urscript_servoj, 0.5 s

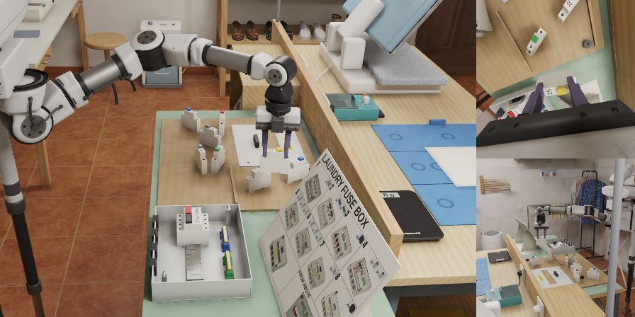R joints -31 112 102 67 66 88 -114, 869 -30 184, 2 0 -100, 99 -16 2, 44. Torso joints 651. Base. Camera 618 -1263 881, 11 86 -50, 99 -10 4
servoj([-0.5351, 1.9574, 1.7745, 1.1639, 1.1473, 1.5344, -1.9961])
rq_move(153)
set_torso([0.651])
set_base([0.000, 0.000, 0.0000])

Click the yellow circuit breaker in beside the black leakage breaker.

servoj([-0.6136, 1.9111, 1.5935, 1.4714, 1.2325, 1.5742, -1.4401])
rq_move(176)
